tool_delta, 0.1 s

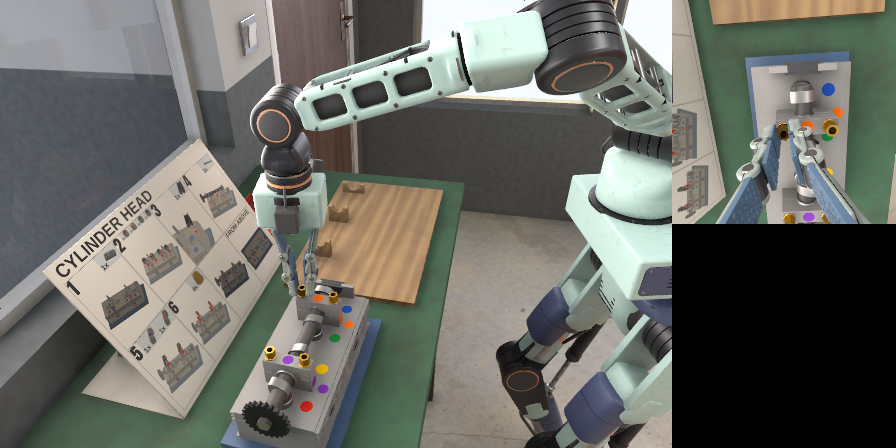R -86 542 642, 0 100 0, 100 0 -10, 12. Base. Camera 688, -3 56 83, 100 6 0

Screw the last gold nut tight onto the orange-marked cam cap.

R500499500500500553488 B500500500
